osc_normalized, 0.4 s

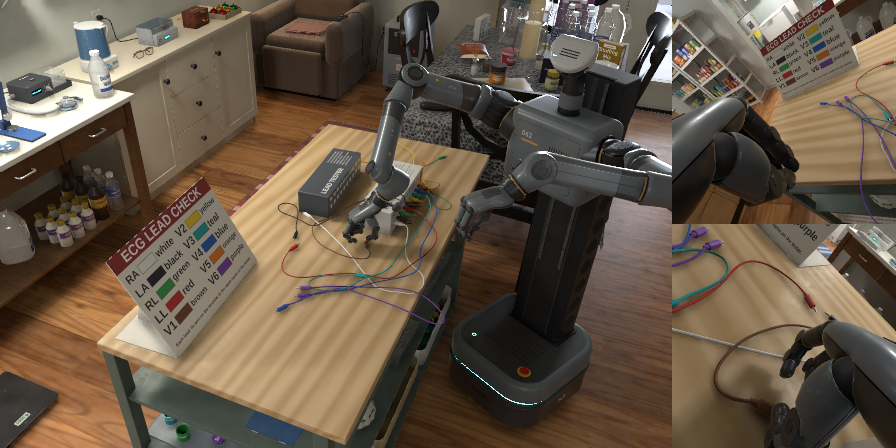R 602 -268 18, 3 9 -100, 81 -58 -3, 15, tips 18 24 108, 26 67 108, 6 45 69, -13 40 62. L 616 140 294, 16 -10 -98, -84 51 -19, 0, tips 15 -41 122, 24 -51 125, 6 -51 125, -13 -51 121. Base. Camera 1579 885 1129, -50 -65 -57, -79 61 0

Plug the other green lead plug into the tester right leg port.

[0.012, -0.068, 0.583, 0.045, -0.032, -0.657, 0.77, -0.002, 0.007, 0.001, -0.002, -0.012, 0.006, 0.000, -0.006, 0.018, 0.001, 0.003, 0.009, 0.000, 0.000, 0.000, 0.000, 0.000, 0.000, 1.00, 0.000, 0.000, 0.000, 0.000, 0.000, 0.000, 0.000, 0.000, 0.000, 0.000, 0.000, 0.000, 0.000, 0.000, 0.000]
